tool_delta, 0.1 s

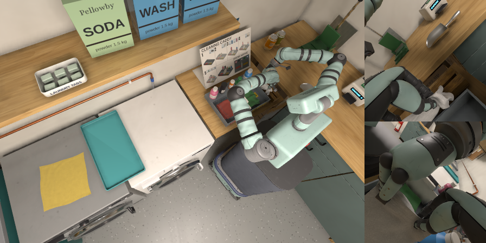R 594 1096 788, -4 100 -3, -85 -4 -53, 0, tips 13 30 105, 17 42 106, 3 39 106. L 644 1097 727, 0 100 0, -85 0 -53, 0, tips 12 -28 105, 18 -40 105, 3 -41 106. Base. Camera 1234, 4 92 39, 100 -4 0

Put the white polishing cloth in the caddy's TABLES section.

R500511504499499501500t501514496i499490496m501495498 L501510505498500500500t502487496i499505497m500505497 B500500500
